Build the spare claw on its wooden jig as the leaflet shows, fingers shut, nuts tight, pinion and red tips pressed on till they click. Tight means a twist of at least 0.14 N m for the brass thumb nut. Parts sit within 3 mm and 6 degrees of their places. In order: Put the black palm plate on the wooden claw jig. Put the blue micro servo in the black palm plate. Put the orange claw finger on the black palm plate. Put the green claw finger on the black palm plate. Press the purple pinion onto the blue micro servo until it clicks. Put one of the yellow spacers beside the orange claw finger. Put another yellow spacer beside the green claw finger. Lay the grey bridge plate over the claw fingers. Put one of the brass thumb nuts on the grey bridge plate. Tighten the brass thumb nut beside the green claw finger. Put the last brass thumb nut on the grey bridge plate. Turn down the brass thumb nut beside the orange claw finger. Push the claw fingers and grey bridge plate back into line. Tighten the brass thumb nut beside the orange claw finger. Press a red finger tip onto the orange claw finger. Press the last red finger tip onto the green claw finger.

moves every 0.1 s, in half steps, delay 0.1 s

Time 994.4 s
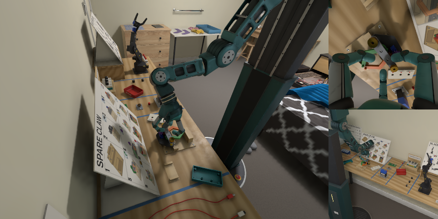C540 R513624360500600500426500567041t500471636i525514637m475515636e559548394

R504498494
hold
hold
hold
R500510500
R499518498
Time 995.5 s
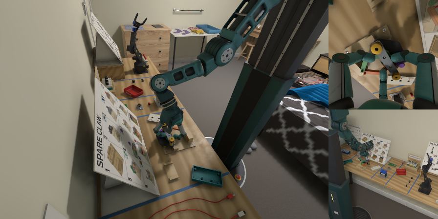C540 R514629358501600499422501562041t500471636i525514637m475515636e556546392

R500508500
hold
hold
Rm500500501
hold
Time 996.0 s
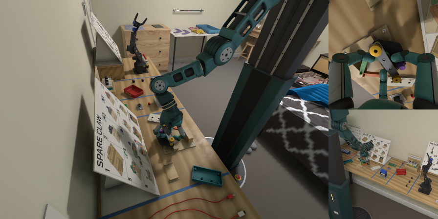C540 R513630358500600500422500562041t500471636i525514637m475514636e555545392

Rt500503501i497498500m502499501
Rt500505500i495497500m504498500
Rm504498500
Rt500504500i500500499m504497500
Rt500503500m504498500
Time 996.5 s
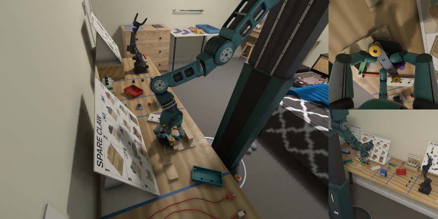C540 R513630358500600500422500562034t500476636i523513637m478513637e555545392

Rm505497500
Rt500503500
Rt500500499i497498499m502499498
Rt500503497i492495496m506496495
Rt500506495i487492493m511494492
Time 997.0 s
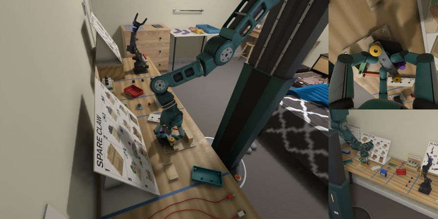C540 R513630358500600500422500562029t500478636i523513636m482510635e555545392

Ri488493493m509495494
Rt500503498i491495495m505497496
Ri492496496m503498498
hold
hold
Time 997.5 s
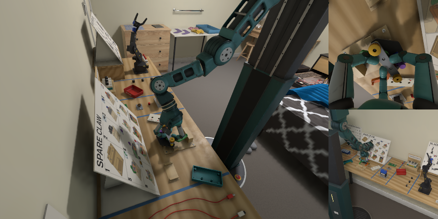C540 R513630358500600500422500562023t500481634i521512635m486508634e555545392

Rt500501500i493496496
Rt500497501i497498498m498501500
Rt500492503i502501500m492505502
Rt500491503i504502501m490506502
Rt500492503m490506502
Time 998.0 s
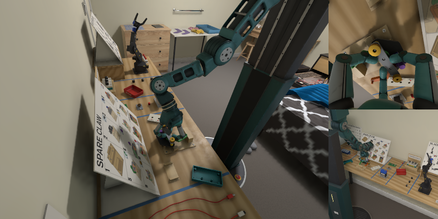C540 R514630358500600500422500562033t500474636i523513636m480512635e555545392

Rt500495501i503502501m495503501
hold
hold
hold
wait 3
R500498500t500501500
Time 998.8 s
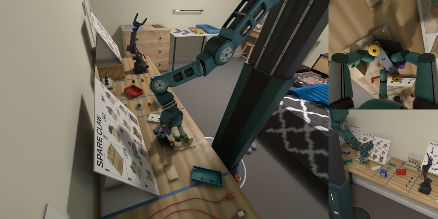C540 R513630358500600500422500562042t500470637i525515637m475515636e555545392

R500494500
R500488500
R500480500
R504476505
R509478516500502500500
